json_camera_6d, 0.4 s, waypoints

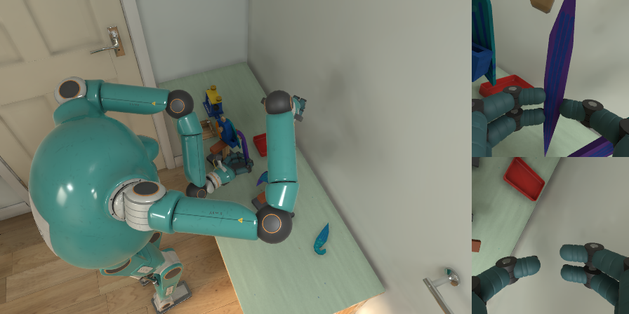R 182 -119 1153, 31 6 95, 43 -90 -8, 19, tips 0 -19 129, 12 17 130, -12 17 131. L 43 3 1346, 75 -49 44, 62 30 -73, 12, tips 0 17 129, 12 -12 130, -12 -12 130. Base. Camera 1249, -1 -60 -80
{"right": {"position": [0.182, -0.119, 1.153], "rotation": [-0.849, -0.430, 0.306, 0.428, -0.900, -0.080], "gripper": 0.019, "thumb": [0.000, -0.019, 0.129], "index": [0.012, 0.017, 0.130], "middle": [-0.012, 0.017, 0.131]}, "left": {"position": [0.043, 0.003, 1.346], "rotation": [-0.225, -0.819, -0.528, 0.617, 0.299, -0.727], "gripper": 0.012, "thumb": [0.000, 0.017, 0.129], "index": [0.012, -0.012, 0.130], "middle": [-0.012, -0.012, 0.130]}, "base": [0.000, 0.000, 0.000]}

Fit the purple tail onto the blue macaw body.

{"right": {"position": [0.181, -0.119, 1.153], "rotation": [-0.849, -0.430, 0.306, 0.427, -0.901, -0.081], "gripper": 0.018, "thumb": [0.000, -0.019, 0.129], "index": [0.012, 0.017, 0.131], "middle": [-0.012, 0.018, 0.131]}, "left": {"position": [0.031, 0.008, 1.390], "rotation": [-0.271, -0.756, -0.596, 0.634, 0.326, -0.701], "gripper": 0.000, "thumb": [0.000, 0.006, 0.124], "index": [0.012, -0.001, 0.123], "middle": [-0.012, -0.004, 0.126]}, "base": [0.000, 0.000, 0.000]}
